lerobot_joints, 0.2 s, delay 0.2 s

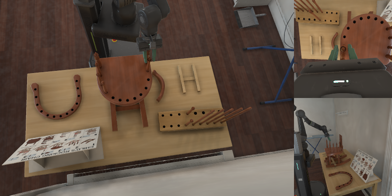R joints 52 12 108 -10 39 24, 249 -384 383, 14 -35 -93, -93 -36 0, 31. Torso joints 452. Base. Camera 231 -891 1303, 3 32 -95, 99 12 7
{"j1.pos": 51.7, "j2.pos": 12.5, "j3.pos": 107.6, "j4.pos": -10.5, "j5.pos": 39.0, "j6.pos": 24.0, "grip.pos": 28, "t1.pos": 452.4, "forward.pos": 0.0, "left.pos": 0.0, "turn_left.pos": 0.0}

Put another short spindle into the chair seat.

{"j1.pos": 51.0, "j2.pos": 10.2, "j3.pos": 101.3, "j4.pos": -9.2, "j5.pos": 47.5, "j6.pos": 22.7, "grip.pos": 35, "t1.pos": 452.3, "forward.pos": 0.0, "left.pos": 0.0, "turn_left.pos": 0.0}
